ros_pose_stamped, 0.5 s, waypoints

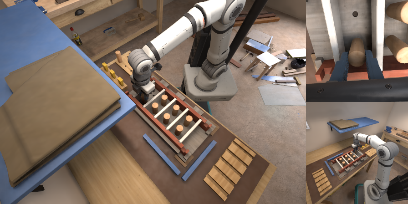R 304 -425 99, -1 -1 -100, 73 68 -1, 28. Base. Camera 671 -382 683, -49 0 -87, 2 100 -1
pose: {position: {x: 0.3036, y: -0.4250, z: 0.0995}, orientation: {x: -0.400, y: -0.916, z: 0.005, w: 0.002}}
gripper: {position: 0.0282}
base: {forward: 0.0000, left: 0.0000, turn_left: 0.000}

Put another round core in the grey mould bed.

pose: {position: {x: 0.3038, y: -0.4248, z: 0.0982}, orientation: {x: -0.400, y: -0.916, z: 0.005, w: 0.002}}
gripper: {position: 0.0412}
base: {forward: -0.0002, left: -0.0001, turn_left: 0.000}
